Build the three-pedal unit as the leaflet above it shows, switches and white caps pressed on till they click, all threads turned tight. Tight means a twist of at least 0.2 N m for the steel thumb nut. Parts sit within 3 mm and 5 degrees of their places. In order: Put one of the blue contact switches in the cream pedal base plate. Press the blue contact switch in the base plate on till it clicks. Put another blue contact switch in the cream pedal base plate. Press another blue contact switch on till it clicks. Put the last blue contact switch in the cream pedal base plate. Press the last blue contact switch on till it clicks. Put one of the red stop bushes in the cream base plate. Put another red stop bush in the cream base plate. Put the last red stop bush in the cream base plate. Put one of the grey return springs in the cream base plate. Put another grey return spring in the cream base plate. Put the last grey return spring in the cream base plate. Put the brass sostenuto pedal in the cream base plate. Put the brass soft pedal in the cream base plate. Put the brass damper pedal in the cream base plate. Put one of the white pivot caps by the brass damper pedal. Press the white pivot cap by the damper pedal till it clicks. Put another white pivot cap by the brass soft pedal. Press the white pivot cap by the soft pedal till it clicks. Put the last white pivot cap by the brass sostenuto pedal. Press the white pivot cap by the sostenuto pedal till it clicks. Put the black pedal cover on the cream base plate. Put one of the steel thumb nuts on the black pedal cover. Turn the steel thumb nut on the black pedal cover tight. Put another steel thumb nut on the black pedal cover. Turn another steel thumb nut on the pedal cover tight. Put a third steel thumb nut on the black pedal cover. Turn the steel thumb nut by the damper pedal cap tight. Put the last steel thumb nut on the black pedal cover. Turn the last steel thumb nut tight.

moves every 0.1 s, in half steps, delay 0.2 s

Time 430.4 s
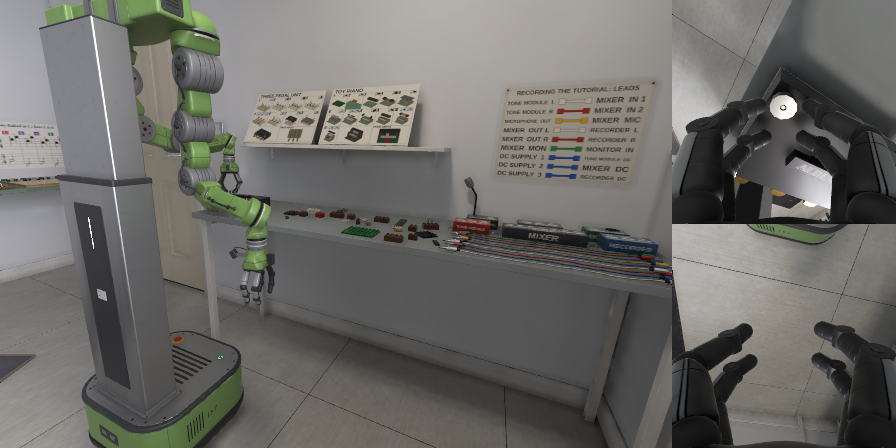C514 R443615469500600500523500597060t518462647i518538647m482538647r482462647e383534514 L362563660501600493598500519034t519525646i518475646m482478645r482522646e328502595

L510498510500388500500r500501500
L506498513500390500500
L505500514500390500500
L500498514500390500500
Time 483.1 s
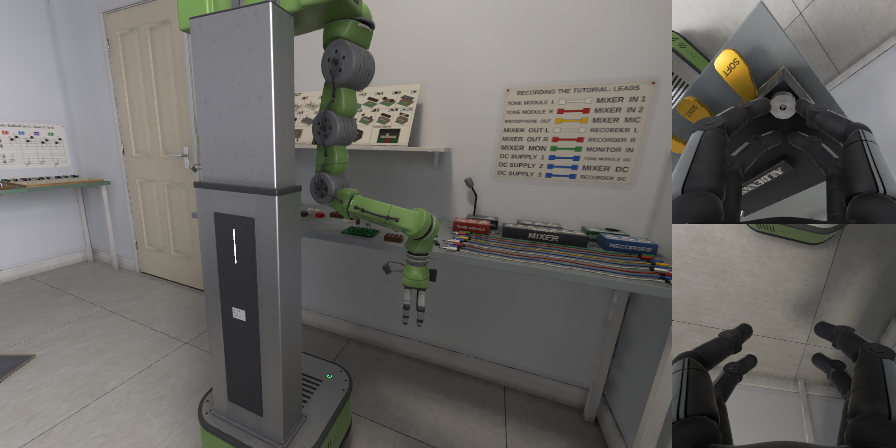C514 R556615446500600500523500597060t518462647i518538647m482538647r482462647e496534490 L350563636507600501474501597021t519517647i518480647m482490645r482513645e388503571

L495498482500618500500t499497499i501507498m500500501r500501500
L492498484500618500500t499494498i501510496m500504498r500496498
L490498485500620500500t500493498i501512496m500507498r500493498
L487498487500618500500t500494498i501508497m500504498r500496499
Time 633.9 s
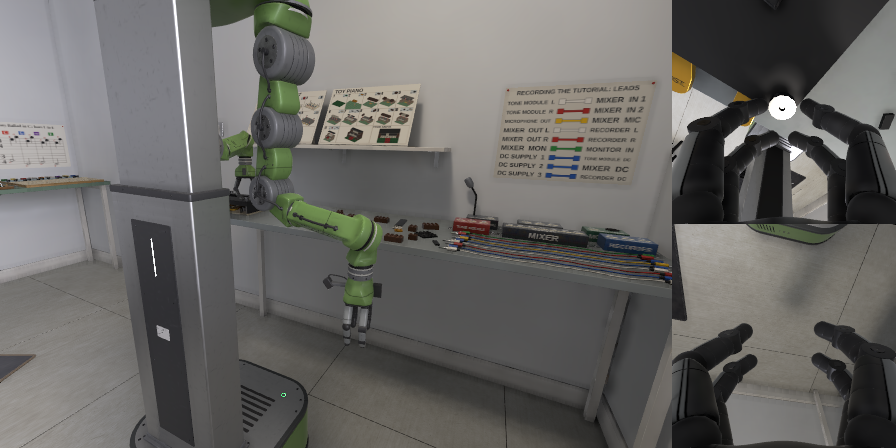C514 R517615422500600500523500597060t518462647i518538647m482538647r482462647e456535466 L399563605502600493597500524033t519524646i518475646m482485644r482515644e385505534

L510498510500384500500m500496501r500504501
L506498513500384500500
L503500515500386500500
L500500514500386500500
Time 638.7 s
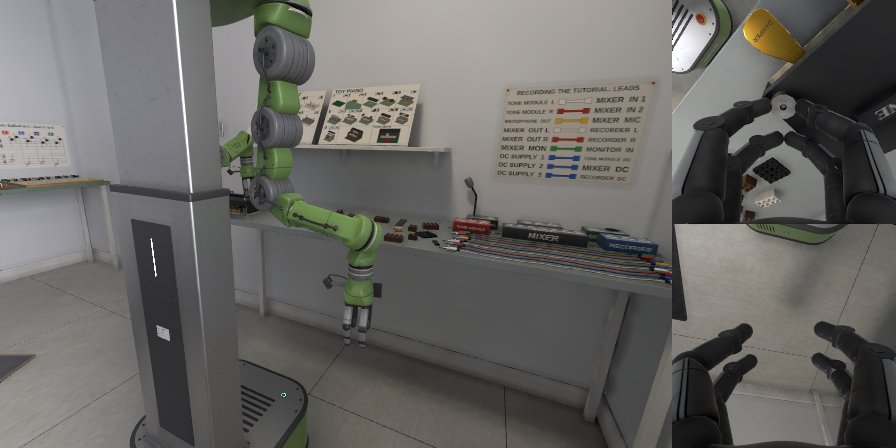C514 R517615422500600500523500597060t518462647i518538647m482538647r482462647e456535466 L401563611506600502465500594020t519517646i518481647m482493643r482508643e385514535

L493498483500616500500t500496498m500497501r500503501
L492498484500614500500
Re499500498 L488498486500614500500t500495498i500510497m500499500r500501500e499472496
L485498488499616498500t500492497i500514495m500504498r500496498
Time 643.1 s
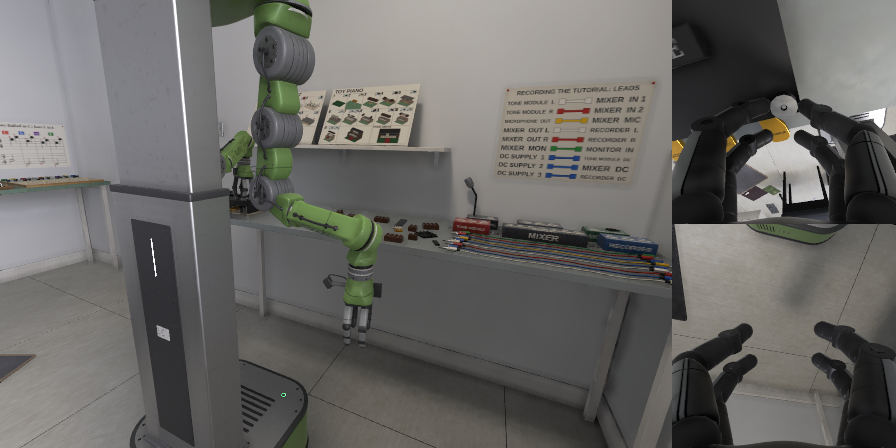C514 R517615422500600500523500597060t518462647i518538647m482538647r482462647e456535466 L394563606495600495573500432024t519520646i518479646m482481647r482518647e385523536

L498498501500524500500t500481492i500528487m500528486r500472486
L493498504500558500500t500476488i500535481m500533481r500467480
L493498507500586500500t500479490i500532484m500521488r500479488
L493498512500604500500t500480491i500529486m500518491r500483491
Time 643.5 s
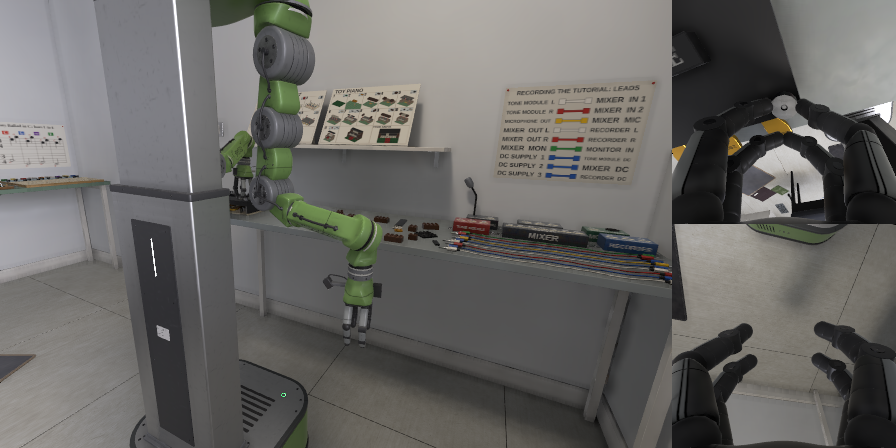C514 R517615422500600500523500597060t518462647i518538647m482538647r482462647e456535466 L394563606495600495564500423020t519517646i518482646m482494642r482505642e385523537

L496498515500614500500t499483493i500526488m500515493r500486493
L498498516500616500500t499484494i500524490m500513495r500487494
L502498513500616500500t500485495i500522491m500511495r500489495
L505498514500616500500t500487495i500520492m500509496r500491496
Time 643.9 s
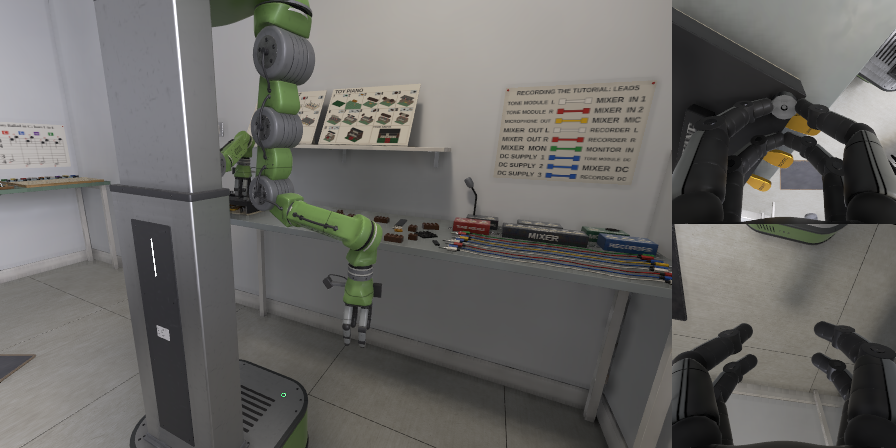C514 R517615422500600500523500597060t518462647i518538647m482538647r482462647e456535466 L393563610493600500492499400019t519517645i518482646m482495642r482505642e385522536

Re498500501 L508498512500616500500t500489496i500518493m500506497r500493497e499486496
L511498509502614499500t500491497i500514495m500503499r500496499
L512498507500614500500t500493498i500511497m500501500r500499500
L513498505500616500500t500494498i500509497m500499500r500501500
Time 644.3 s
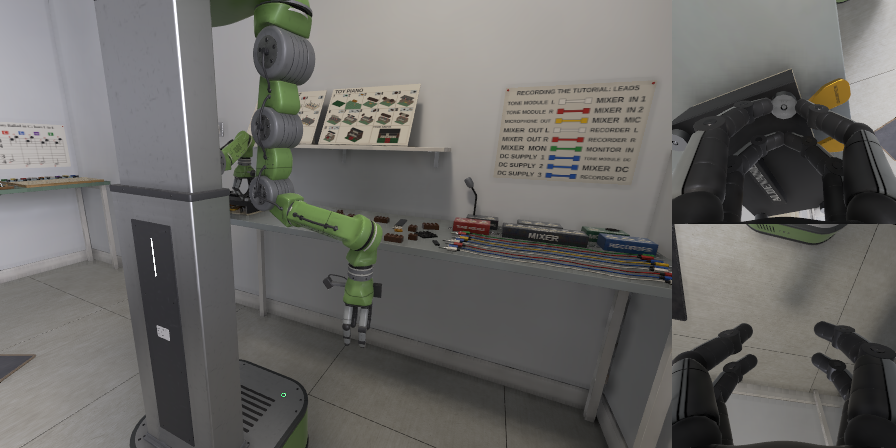C514 R517615422500600500523500597060t518462647i518538647m482538647r482462647e456535466 L394563613495600505419499441020t519517646i518482646m482494643r482506643e385520536

L516498502499616498500t500496499i500508498m500497501r500502501
L515498497499616498500t500497499i500506498m500496501r500504501
L514500493500616500500t500498499i500505499m500495502r500504502
L513500491500616500500i500504499r500504502
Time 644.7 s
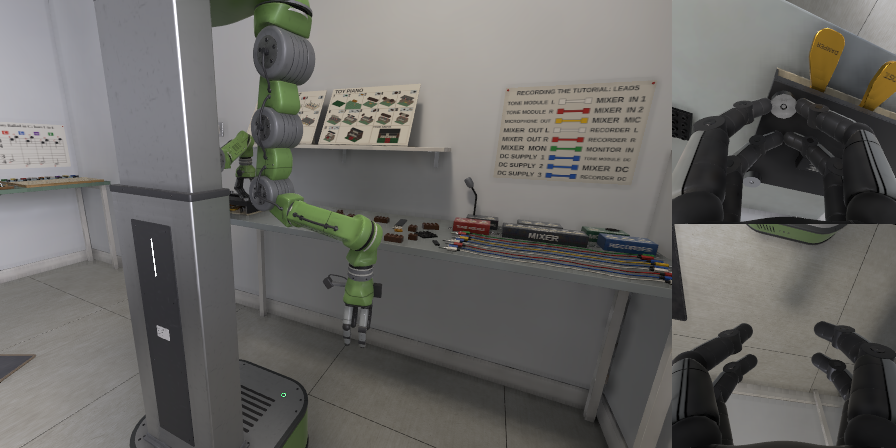C514 R517615422500600500523500597060t518462647i518538647m482538647r482462647e456535466 L398563614501600506403500523021t519518646i518481647m482492643r482508644e385517536

L511498488500616500500i500506498r500502501
L509498484500616500500t499496499i500509497m500502499r500498499
L505498482500616500500t499495498i500511496m500504498r500496498
L502498482499616498500t500494498i500512496m500505498r500495498
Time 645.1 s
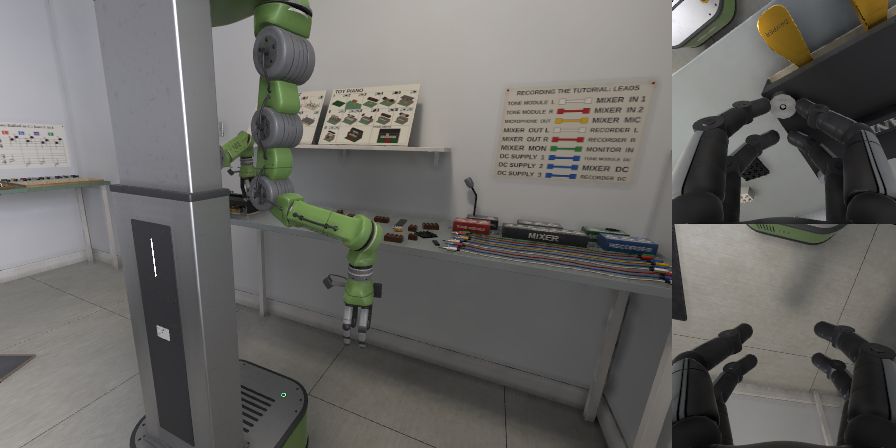C514 R517615422500600500523500597060t518462647i518538647m482538647r482462647e456535466 L401563612505600503454500589022t519518646i518480647m482488645r482512645e385515535

L498498482499616498500
L493498483500616500500m500503499r500497499
L492498484500616500500i500511497m500501500r500499500
L488498486500616500500t500495498i500510497
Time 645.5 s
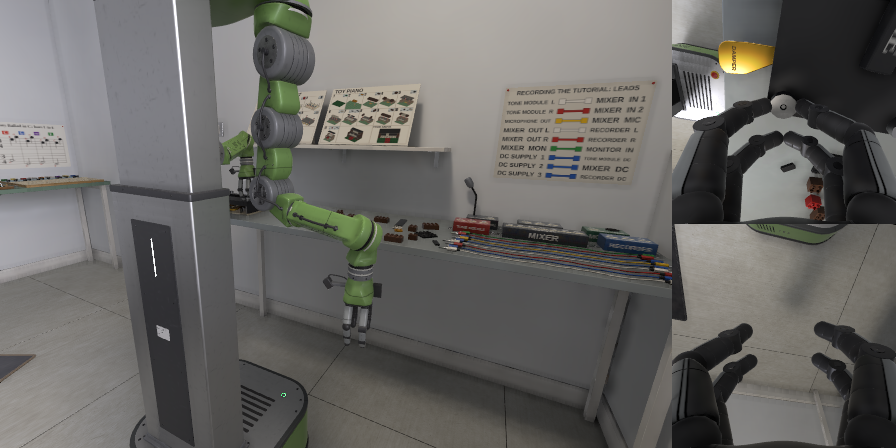C514 R517615422500600500523500597060t518462647i518538647m482538647r482462647e456535466 L401563608506600497537501593021t519518646i518481646m482492643r482507644e385511535

L485498488500616500500t500496499i500509498m500499501r500501501
L483498492500616500500i500508498m500498501r500502501
L482498495500616500500t500497499i500507498m500497501r500503501
L483498500500616500500t500497499i500505498
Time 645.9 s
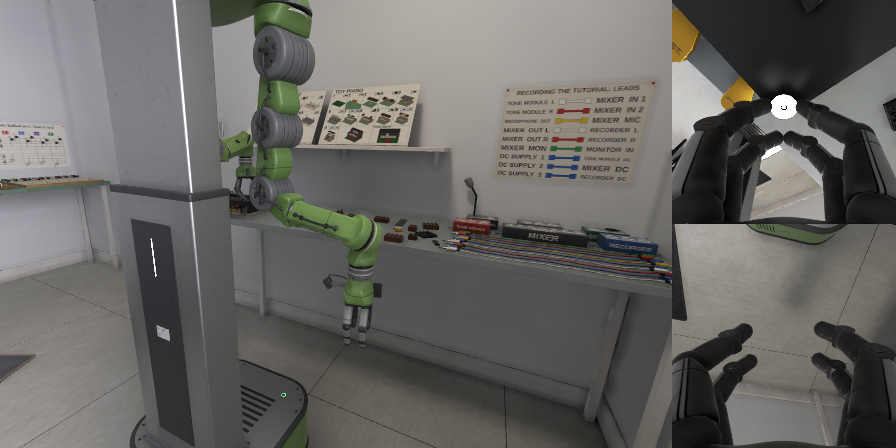C514 R517615422500600500523500597060t518462647i518538647m482538647r482462647e456535466 L399563605502600493595501532021t519518646i518481647m482492644r482508644e385507534

L484498501500606500500t500499499i500502499m500499500r500501500
L488498503500590500500t500499500i500499500m500502500r500499500
L496498501500536500500t500501500m500501500r500499500
L505498497500468500500t500501500i500498500m500499500r500501500
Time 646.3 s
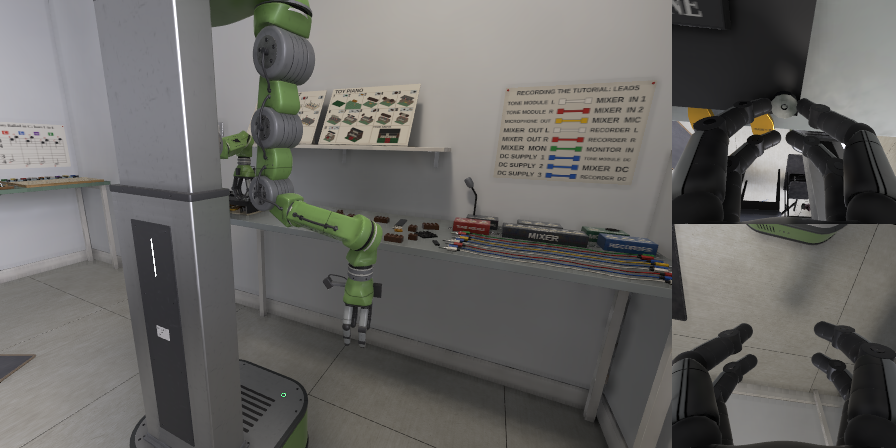C514 R517615422500600500523500597060t518462647i518538647m482538647r482462647e456535466 L395563605496600494589500454023t519519646i518480647m482490644r482510645e385503533

L511500495500420500500t500502500i500498500m500497500r500502500e499506503
L514500495500396500500t500504500i500496500m500496500r500504500
L515500497500386500500t500505500i500496500m500488501r500512501
L516498502500384500500t500503500m500488502r500513502
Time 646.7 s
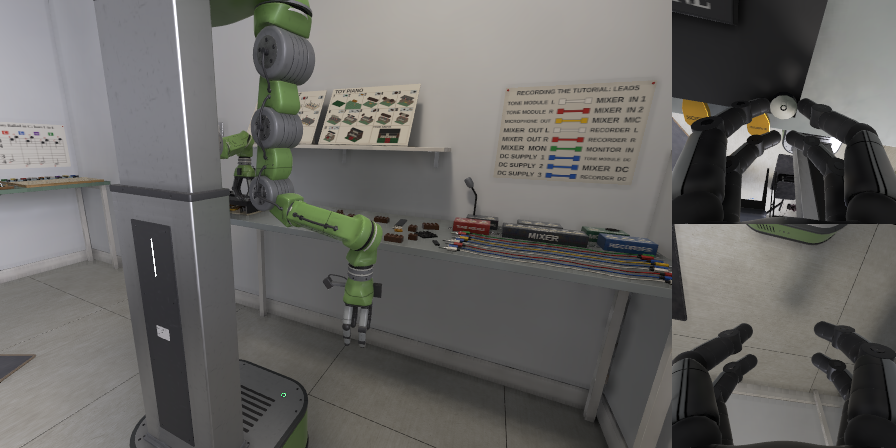C514 R517615422500600500523500597060t518462647i518538647m482538647r482462647e456535466 L397563605498600493598501481027t519521647i518478647m482489644r482510645e385503533

L514498507502384499500i500499500m500490502
L514498510502384499500r500506501
L510500510500384500500m500497500
L506500513500384500500m500498500
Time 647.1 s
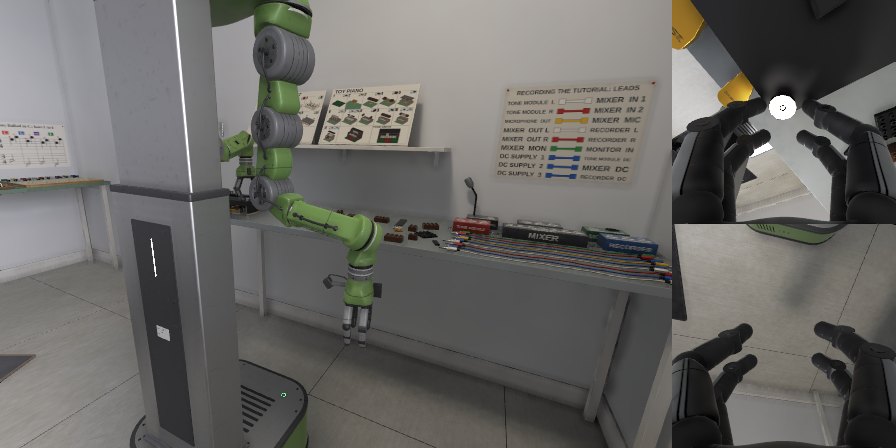C514 R517615422500600500523500597060t518462647i518538647m482538647r482462647e456535466 L400563606504600495579500562034t519525647i518475647m482477646r482523646e385507534

L502500513500384500500
L500498514500384500500
L496498515501384502500
L493498514503384501500
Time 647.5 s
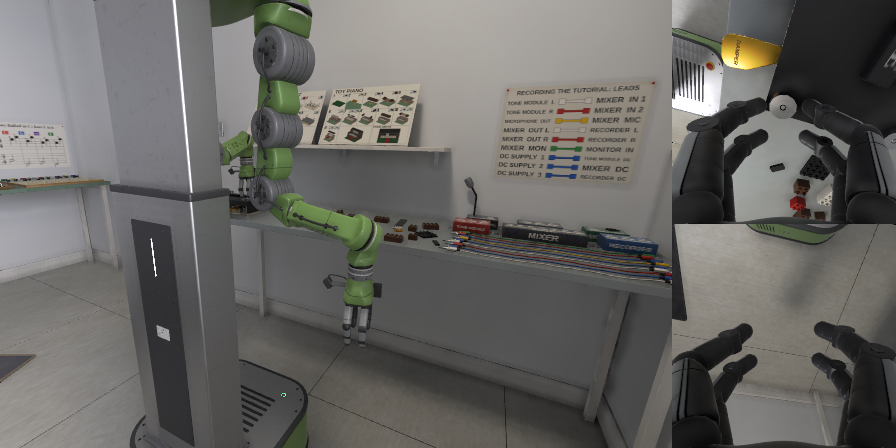C514 R517615422500600500523500597060t518462647i518538647m482538647r482462647e456535466 L402563610507600499505500600034t519525647i518475647m482475646r482525647e385512535

L489500512502384499500
L487498509500384500500
L485498506500384500500
L483498504500384500500
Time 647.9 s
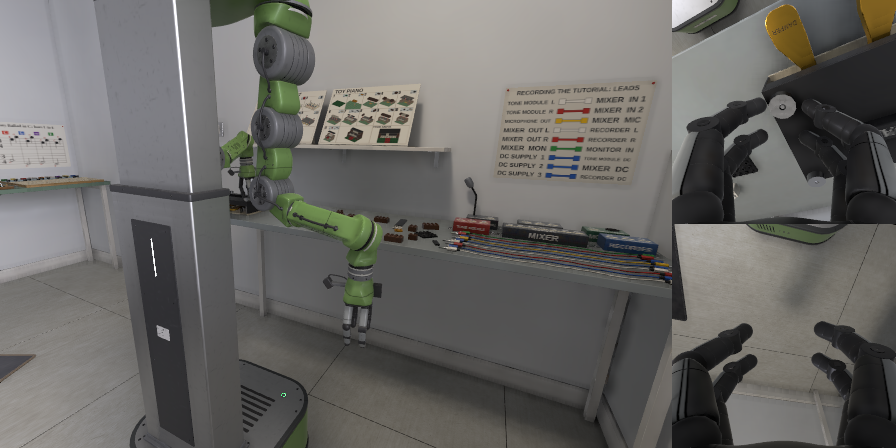C514 R517615422500600500523500597060t518462647i518538647m482538647r482462647e456535466 L400563613505600505427500568034t519525647i518475647m482475646r482525647e385516535

L483500500500384500500
L483500497500386500500
L484498494501386502500
L485498488501384502500
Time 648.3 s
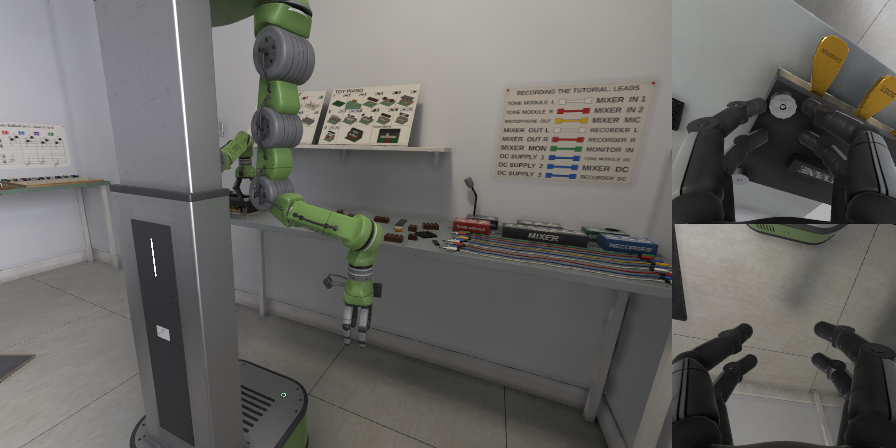C514 R517615422500600500523500597060t518462647i518538647m482538647r482462647e456535466 L397563614500600507400500500034t519525647i518475647m482475646r482525647e385519536

L488498486500384500500
L490500485502384499500
L493500483500384500500
L497498481500384500500
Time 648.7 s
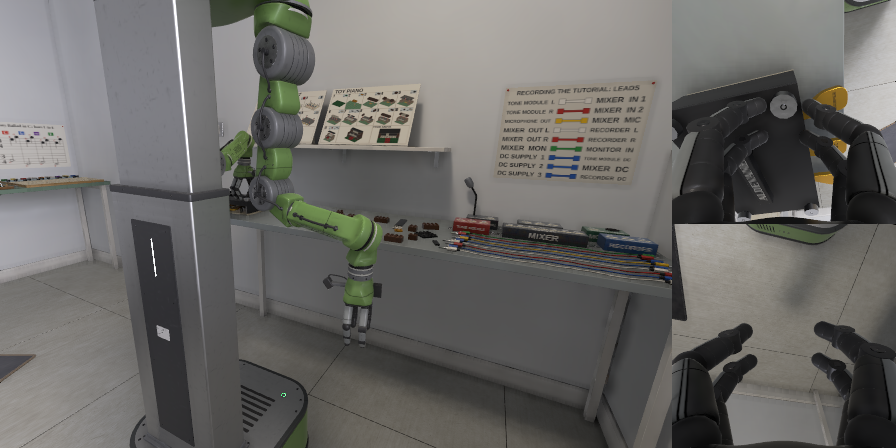C514 R517615422500600500523500597060t518462647i518538647m482538647r482462647e456535466 L393563612494600504443500418034t519525647i518475647m482475646r482525647e385520536

L499498481500386500500
L502500482500386500500t500499500i500502500m500501500r500499500
L506500484500396500500t500495500i500506500m500504500r500495500
L508498487500410500500
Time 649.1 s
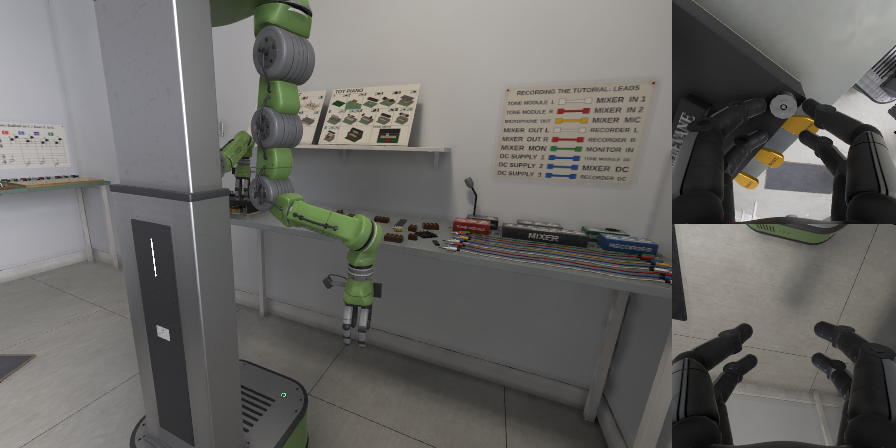C514 R517615422500600500523500597060t518462647i518538647m482538647r482462647e456535466 L393563608493600498525500403034t519525647i518475647m482475646r482525647e385522536

L504498492500440500500t500495500i500506500m500504500r500495500
L502498496t500496500i500501499m500504500r500496500
L501500497500496500500t500498499i500505498r500497499
Lt500486494i500521491m500518493r500482492
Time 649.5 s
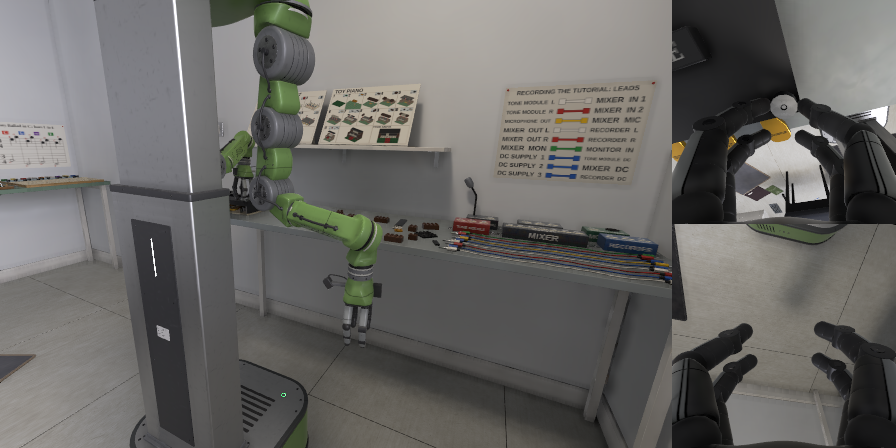C514 R517615422500600500523500597060t518462647i518538647m482538647r482462647e456535466 L394563606495600495573500432025t519520647i518479647m482479646r482520647e385523537

L499498498t500478489i500535483m500530485r500470484
Re499500498 L496498501500524500500t500477489i500536482m500528485r500472485e499490498
L493496504500558500500i500535483m500517491r500483491
L491496508502588499500t499479491i500530486m500514493r500486494
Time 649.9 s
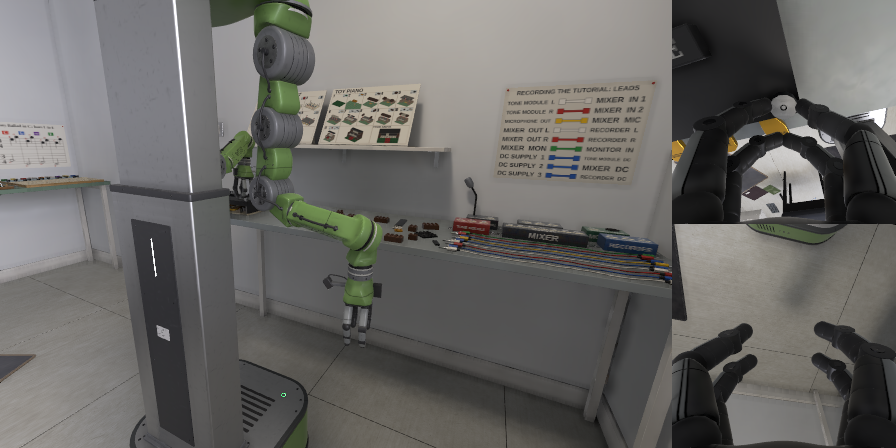C514 R517615422500600500523500597060t518462647i518538647m482538647r482462647e456535466 L394563606495600495572500430020t519518646i518481646m482494641r482505640e385523537

L493496512502606499500t499482493i500528488m500512495r500489496
L495496513500614500500t499483494i500525489m500510496r500491496
L498496516500616500500t500485495i500524491m500508497r500493497
L503498515500618500500t500488495i500520492m500505498r500496498
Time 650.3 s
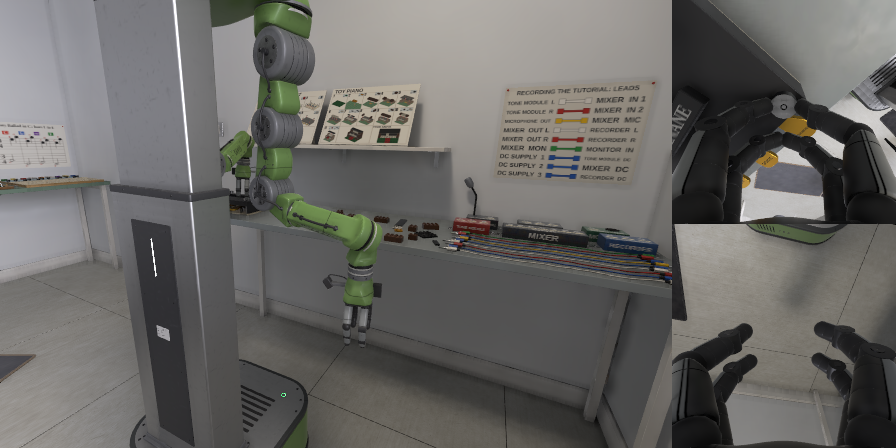C514 R517615422500600500523500597060t518462647i518538647m482538647r482462647e456535466 L393563609493600499512500401019t518517646i518482647m482493642r482504641e385522536

L505498514500618500500t500491497i500515495m500501500r500501501
L508498512500616500500t500494498i500511496m500497501r500504502
L511498509500616500500t500496498i500508497m500494502r500506502
L513498505500618500500t500497499i500507498m500493502r500507502
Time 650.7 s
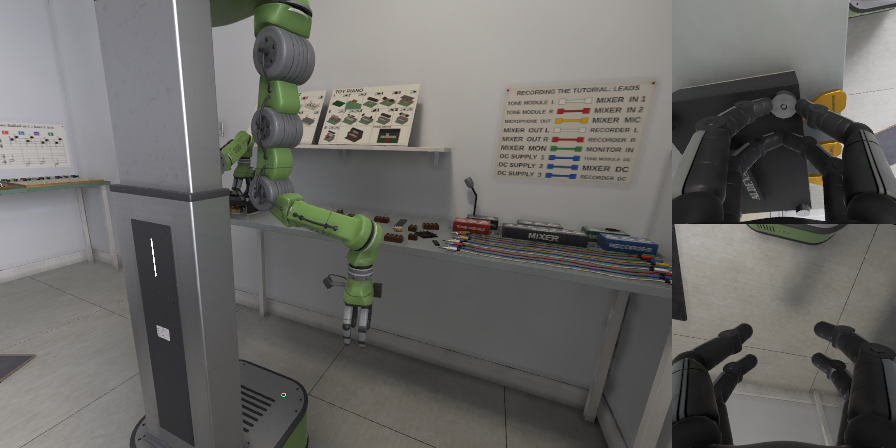C514 R517615422500600500523500597060t518462647i518538647m482538647r482462647e456535466 L394563612495600504432500427020t519517646i518481647m482493643r482506642e385520536

L514498503500618500500i500506498m500493502r500506502
L516498499500616500500t500495498i500509497m500499500r500501500
L517498496500616500500t500492497i500514495m500505498r500495498
L514498493499618498500t500491497i500517494m500509497r500491497
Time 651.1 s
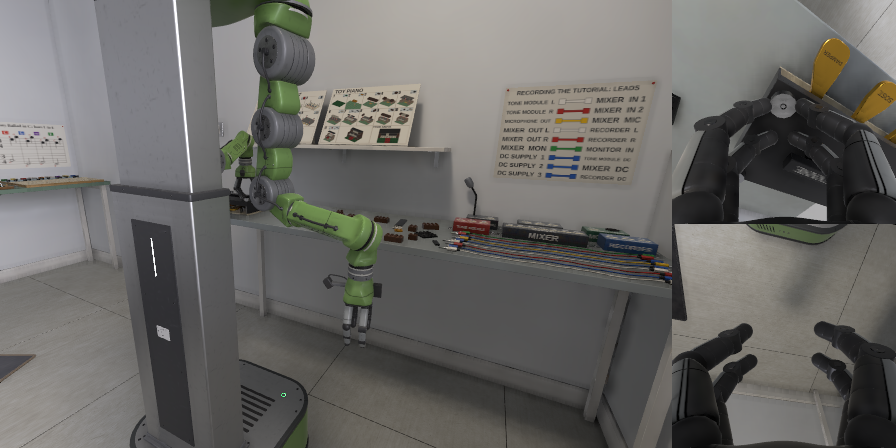C514 R517615422500600500523500597060t518462647i518538647m482538647r482462647e456535466 L397563614500600507400499505021t519518646i518480647m482486645r482513645e385518536

L512498489499618498500t500490496i500518493m500509497r500492497
L510498486500618500500t500491497i500516494m500504499r500496499
Re499500498 L506498484500616500500t499493497i500514495m500499500r500501500e499478496
L503498483500618500500t499495498i500511496m500496501r500503501
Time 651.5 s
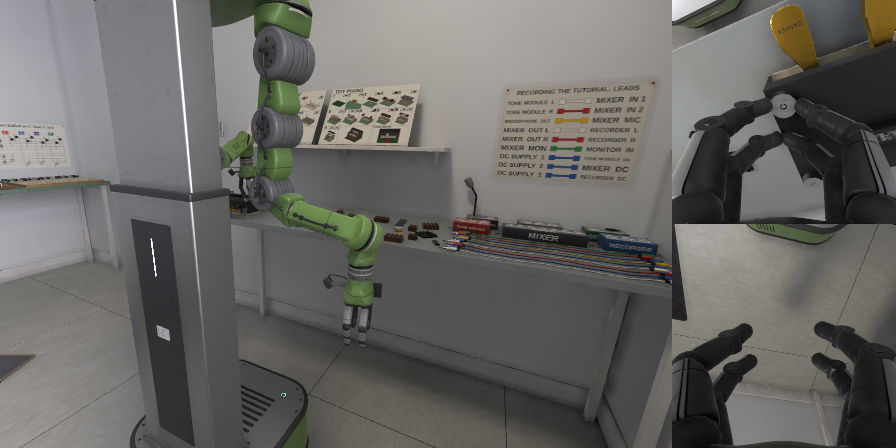C514 R517615422500600500523500597060t518462647i518538647m482538647r482462647e456535466 L401563612505600504439500579020t519517646i518481647m482493642r482506642e385516535

L500498483500616500500t500496499i500509498r500504502
L499498484500606500500t500498500i500504499m500499501r500501501
L495498486500592500500t501500500i500501500m500502499r500498499
L496498493500540500500t500501500i500499500m500502500r500498499
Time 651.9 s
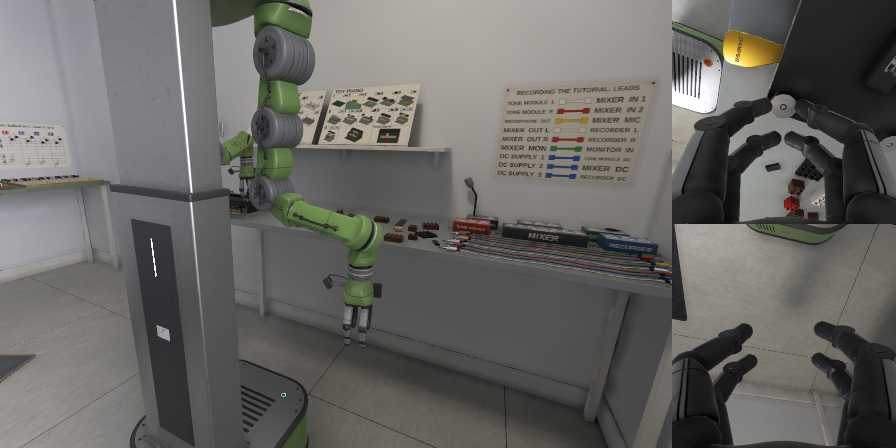C514 R517615421500600500523500597060t518462647i518538647m482538647r482462647e456535466 L402563609506600499520500598021t518518646i518481647m482490643r482509644e385512535

L499498503500474500500t500502499i500499499m500500499r500500499
L501498509500428500500t500502499i500498499m500498500r500502500
L501500512500408500500t500504500i500496500m500496500r500504500
L499500513502400499500t500505500i500495500m500489502r500512502
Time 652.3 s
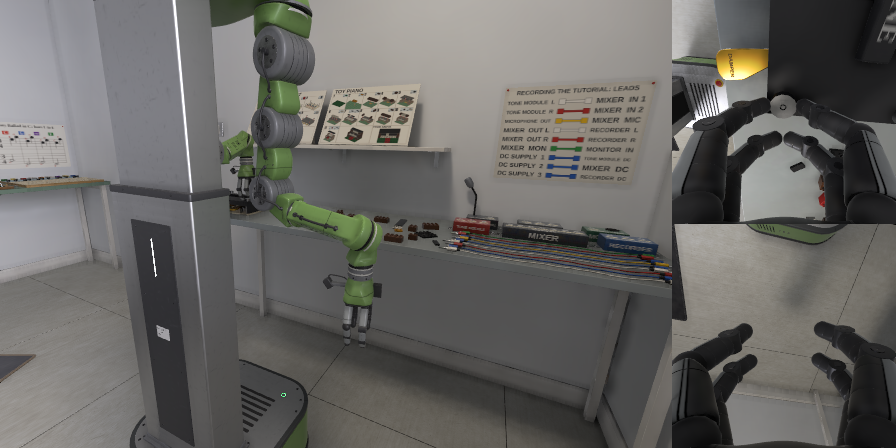C514 R517615422500600500523500597060t518462647i518538647m482538647r482462647e456535466 L401563608506600498531500595024t519519646i518479647m482491643r482508643e385511534

L496500512502396499500m500488503r500513503
L493498512500396500500i500499500m500490503r500512503
L491498511500396500500t500501501m500494502
L488500508500398500500m500496501r500504501
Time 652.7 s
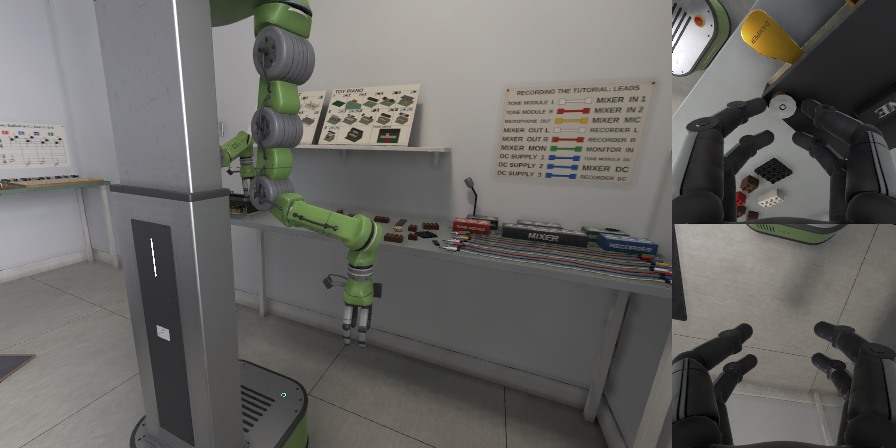C514 R517615422500600500523500597060t518462647i518538647m482538647r482462647e456535466 L401563612506600503458500591034t519524646i518474647m482480645r482519645e385514535

L486502505500398500500i500502500m500500501r500500501
L486500505500406500500t500494500i500507500m500506501r500494501
L487498502500420500500t500488500i500513500m500512500r500488500
L492498498500448500500t500494498i500507498m500507498r500493498
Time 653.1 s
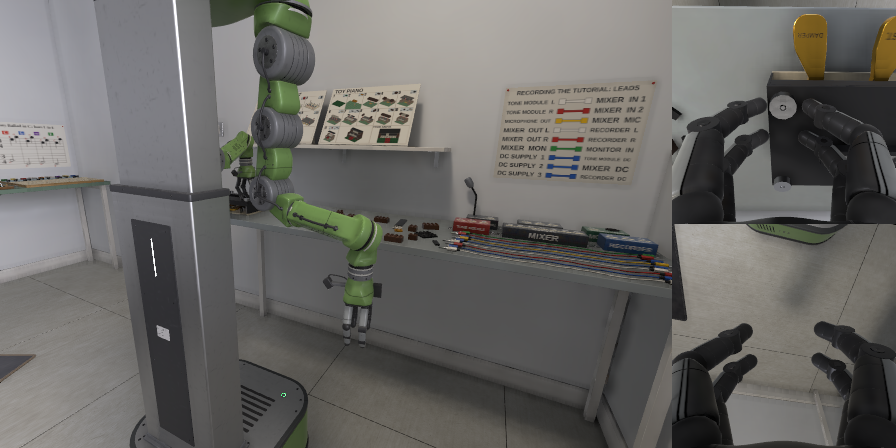C514 R517615422500600500523500597060t518462647i518538647m482538647r482462647e456535466 L399563613503600506411500546034t519525647i518475647m482476647r482524646e385517535

L496498498500478500500t500487494i500521491m500519491r500481491
Lt500478488i500535481m500529483r500471483
Lt500480491i500530485m500523488r500478488
Lt500488495i500520492m500506498r500494498
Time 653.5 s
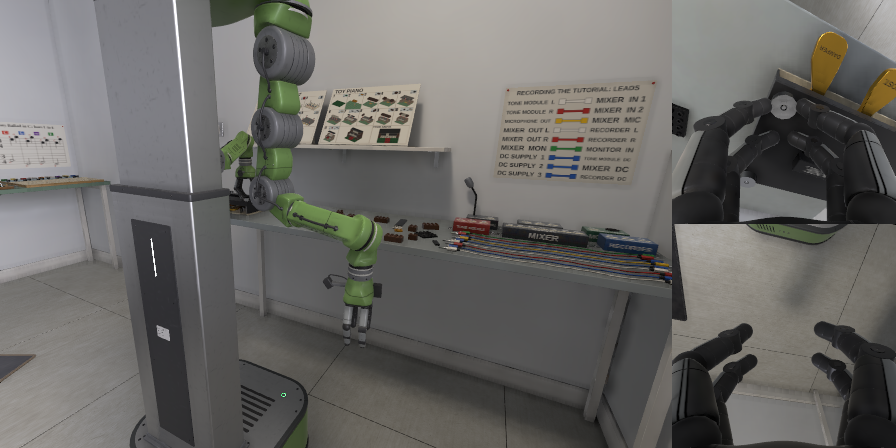C514 R517615422500600500523500597060t518462647i518538647m482538647r482462647e456535466 L397563614501600506400500507021t519518646i518481646m482492642r482508642e385518536

L502496499503520501500t500489496i500518493m500504499r500496499
L506496498503546501500i500519492m500505498r500495498
L511496498501570502500t499486494i500524489m500510495r500490495
L511498495500586500500t499488495i500519492m500506497r500494497
